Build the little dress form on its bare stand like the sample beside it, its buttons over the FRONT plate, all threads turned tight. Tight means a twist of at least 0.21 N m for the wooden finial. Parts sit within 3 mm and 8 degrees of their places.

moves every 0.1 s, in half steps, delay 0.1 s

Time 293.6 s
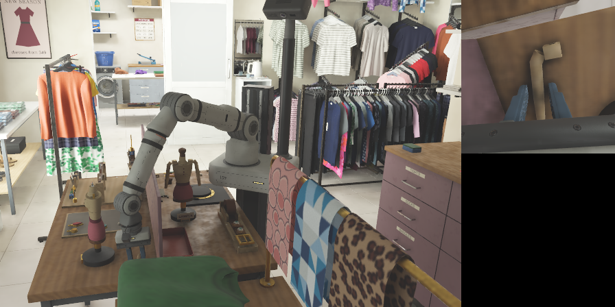C517 R423696558510599501401511486025e453565602

hold
hold
hold
R500492500
R500480500
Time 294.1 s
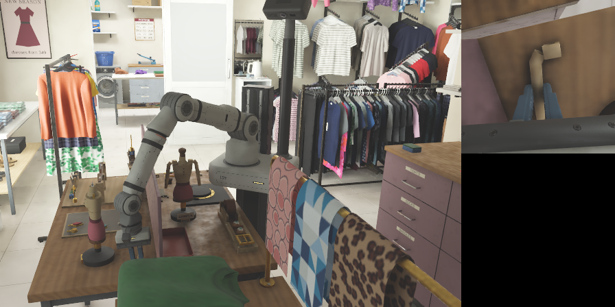C517 R423696558510599501401511486014e453564602

R500460500
R500440500
R500444500
R500468500
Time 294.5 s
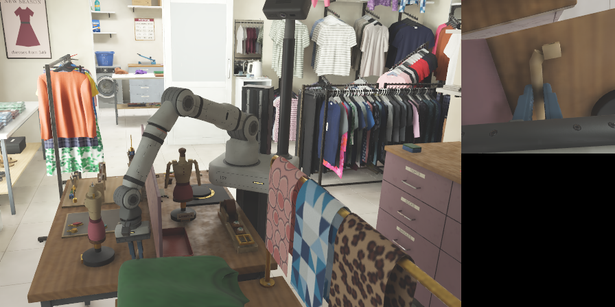C517 R422687557510599501401510486014e455557604

hold
hold
hold
hold
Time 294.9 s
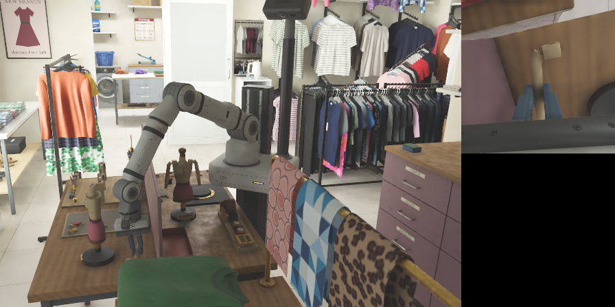C517 R423684557510599501401511486014e455556604

R493476505499496499500
R485452513496486499500
R476426532493462499500
R474418552493438499500
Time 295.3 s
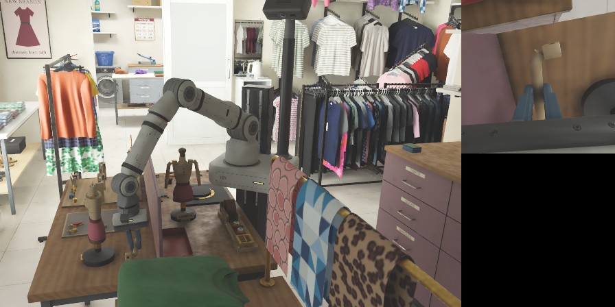C517 R420676560511599500404511474014e455550609

R476416562496420499500
R477424569499412501500
R475430575497410503500
R467434581496412502500
